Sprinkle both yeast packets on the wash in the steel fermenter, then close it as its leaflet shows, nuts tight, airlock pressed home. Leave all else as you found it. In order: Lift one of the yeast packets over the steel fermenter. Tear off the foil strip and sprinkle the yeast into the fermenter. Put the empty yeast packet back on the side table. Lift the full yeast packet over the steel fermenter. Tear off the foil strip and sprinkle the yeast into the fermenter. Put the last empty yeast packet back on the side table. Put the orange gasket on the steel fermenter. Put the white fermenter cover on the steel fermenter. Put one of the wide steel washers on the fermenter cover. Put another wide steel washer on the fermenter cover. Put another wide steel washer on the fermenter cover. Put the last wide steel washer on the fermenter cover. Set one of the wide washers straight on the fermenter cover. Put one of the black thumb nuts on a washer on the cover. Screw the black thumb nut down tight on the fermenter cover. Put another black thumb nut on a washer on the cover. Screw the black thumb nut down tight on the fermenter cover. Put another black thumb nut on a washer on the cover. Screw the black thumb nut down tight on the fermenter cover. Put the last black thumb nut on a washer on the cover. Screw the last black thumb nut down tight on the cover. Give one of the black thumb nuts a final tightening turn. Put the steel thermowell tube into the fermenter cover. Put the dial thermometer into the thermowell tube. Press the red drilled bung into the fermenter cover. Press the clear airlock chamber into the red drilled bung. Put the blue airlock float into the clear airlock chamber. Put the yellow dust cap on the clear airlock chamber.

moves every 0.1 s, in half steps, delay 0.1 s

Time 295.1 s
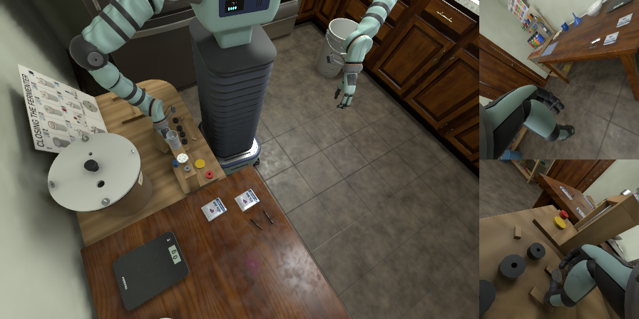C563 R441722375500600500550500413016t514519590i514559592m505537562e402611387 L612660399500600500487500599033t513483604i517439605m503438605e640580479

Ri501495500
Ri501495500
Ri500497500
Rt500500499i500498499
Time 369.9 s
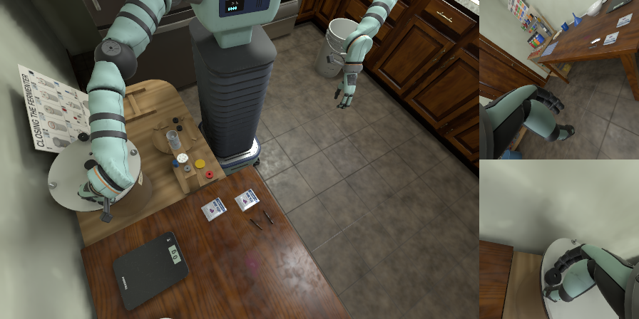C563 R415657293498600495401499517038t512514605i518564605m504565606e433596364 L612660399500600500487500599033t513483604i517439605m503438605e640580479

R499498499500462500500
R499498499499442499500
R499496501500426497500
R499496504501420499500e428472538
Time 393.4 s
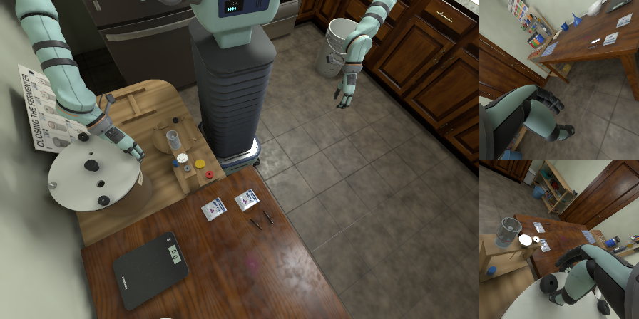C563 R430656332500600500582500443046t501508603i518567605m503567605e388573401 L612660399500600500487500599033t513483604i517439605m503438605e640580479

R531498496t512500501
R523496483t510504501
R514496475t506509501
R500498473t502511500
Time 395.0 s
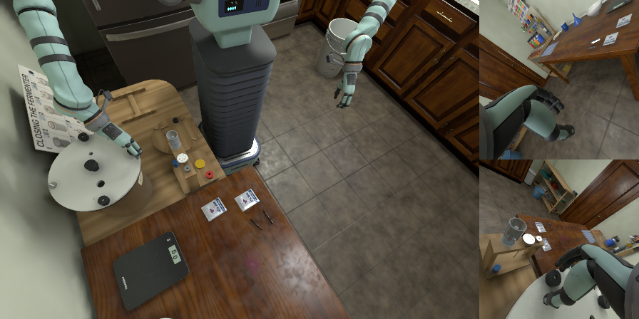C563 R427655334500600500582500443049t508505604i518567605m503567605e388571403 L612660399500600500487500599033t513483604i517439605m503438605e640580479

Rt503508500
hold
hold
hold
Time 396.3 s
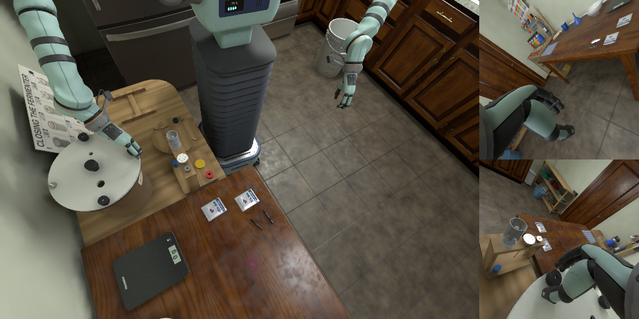C563 R427655334500600501582500443043t513511604i518567605m503567605e388572402 L612660399500600500487500599033t513483604i517439605m503438605e640580479

R522502496
R525498509
R527496508t501504500
R530498500t501506500
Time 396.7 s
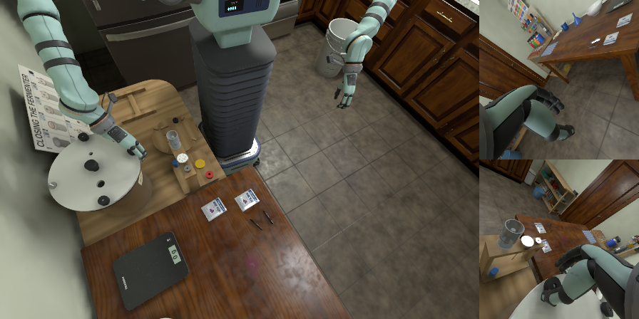C563 R431656333500600501583500444047t512507604i518567605m503567605e388574401 L612660399500600500487500599033t513483604i517439605m503438605e640580479

R525498487t501507500
R517496478t500508500
R506496473t498509500
R493498472t495508500
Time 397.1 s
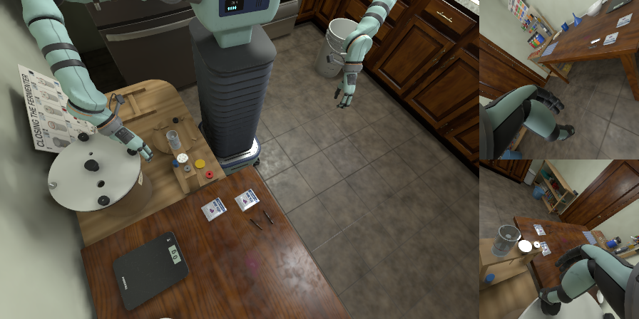C563 R436656330500600501582500443043t518511605i518567605m503567605e389578398 L612660399500600500487500599033t513483604i517439605m503438605e640580479

R482500478t492504500
R470500486t492500500
R459498498t494497500
R454498512t496494500
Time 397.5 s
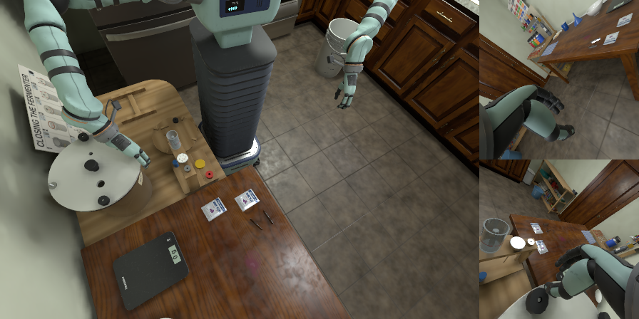C563 R433656326500600501582500443034t513521604i518567605m503567605e390579397 L612660399500600500487500599033t513483604i517439605m503438605e640580479

R469496537t499492500
R489494552t502495500
R499494540t503497500
hold
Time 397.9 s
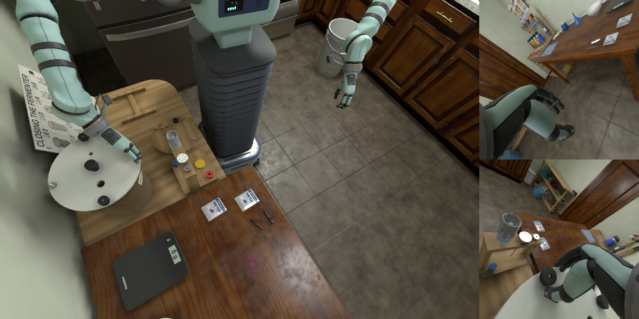C563 R426656332500600500582500443041t510513604i518567605m503567605e388574402 L612660399500600500487500599033t513483604i517439605m503438605e640580479

R501498501
hold
hold
hold
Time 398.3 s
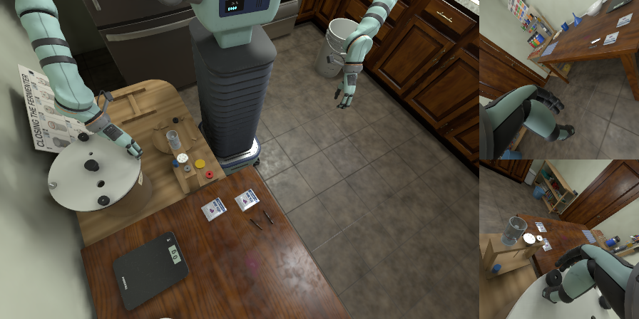C563 R427656333500600501583500444042t512512604i518567605m503567605e388573403 L612660399500600500487500599033t513483604i517439605m503438605e640580479

R500498503
R499500501
hold
hold
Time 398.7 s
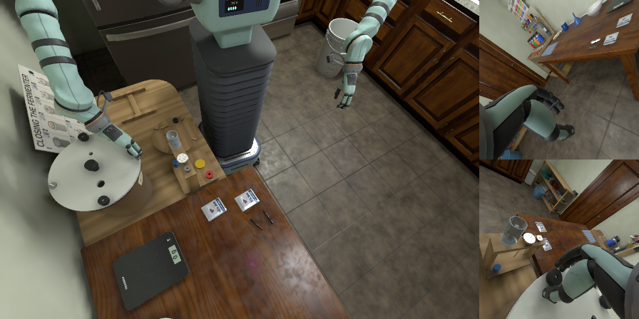C563 R427656333500600501583500444042t512512604i518567605m503567605e388573402 L612660399500600500487500599033t513483604i517439605m503438605e640580479

hold
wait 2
R500496500
hold
hold
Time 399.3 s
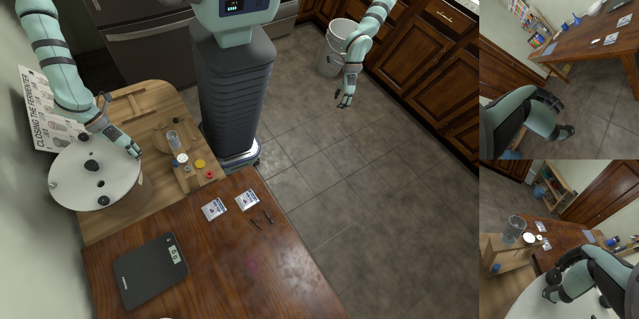C563 R426657333500600501583500443042t512512604i518567605m503567605e388573402 L612660399500600500487500599033t513483604i517439605m503438605e640580479

hold
Rt500505500i500495500m500495500
hold
Rt500505500i500495500m500495500
Rt500504500i500495500m500495500
Rt500504500i500496500m500495500
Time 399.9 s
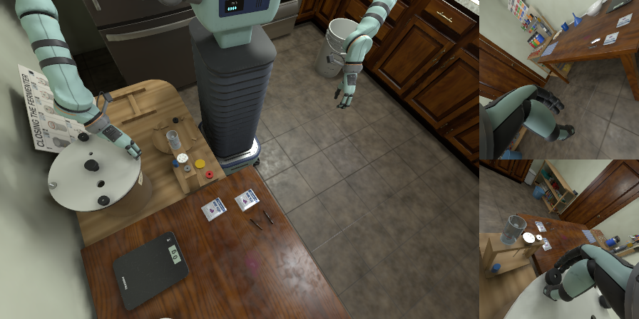C563 R427656333500600501583500443032t512517604i518562605m503562605e388573402 L612660399500600500487500599033t513483604i517439605m503438605e640580479

Rt500504500i500496500m500495500
Rt500504500i500496500m500495500
Rt500504500i500496500m500495500
Rt500499500i500495500m500495500
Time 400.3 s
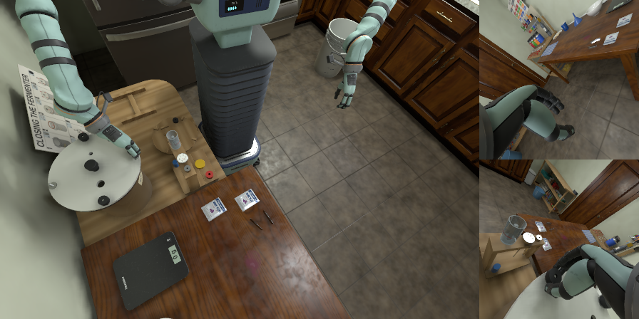C563 R427657333500600501583500443024t512520604i518557605m503556605e388573402 L612660399500600500487500599033t513483604i517439605m503438605e640580479

Ri500501500m500494500
Rt502519494i500489496m500494497
Rt504537483i499478490m500490494
Rt505540480i499475489m501489493
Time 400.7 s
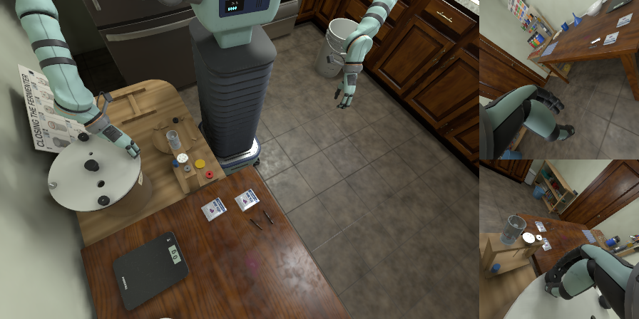C563 R427657333500600501583500444019t513522604i518555605m503552605e388573402 L612660399500600500487500599033t513483604i517439605m503438605e640580479

Rt504534484i499479491m501490495
Rt504534484i500477491
Rt505535483i500476490m500489495
Rt505536482
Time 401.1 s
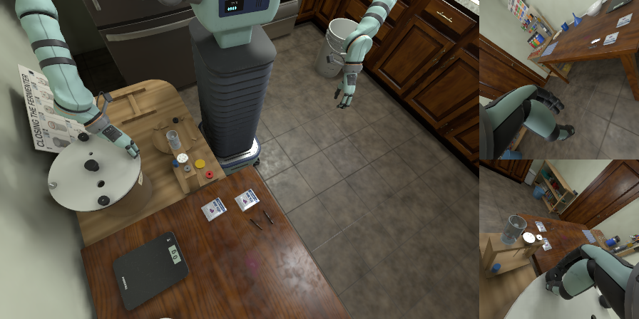C563 R426657333500600501583500444018t512523604i515555605m503552605e388573402 L612660399500600500487500599033t513483604i517439605m503438605e640580479

Rt505538479i502474488m501488494
Rt505539479
R502496504500512500500t505540478i499473487m501488494
R500496503500530500500t506540477i500472486m501487494
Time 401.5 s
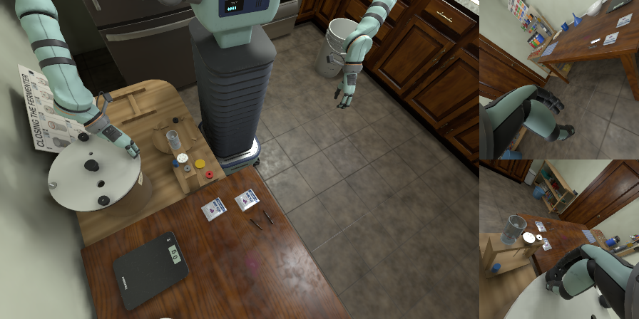C563 R426657333501600501580500440017t512523604i517555605m503552604e388573403 L612660399500600500487500599033t513483604i517439605m503438605e640580479

R500496503499540501500t507541476
R500496500499544501500t508541476i499471486
R499498501500544500500t508542475i499471485m501486493
R499496501500544500500t509543474m501485493
